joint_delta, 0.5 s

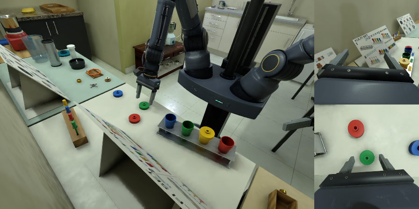R joints -17 36 -29 128 -44 -1 31, 413 -229 850, 31 3 -95, 9 -100 0, 75. L joints 51 16 -2 120 83 76 8, 435 340 1078, 82 -57 -7, -56 -75 -35, 110. Torso joints 532. Base. Camera 830 218 1329, -58 -50 -64, -68 73 5

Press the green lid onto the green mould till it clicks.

R486583458493522419499488 L500500500500500501500500 B500500500
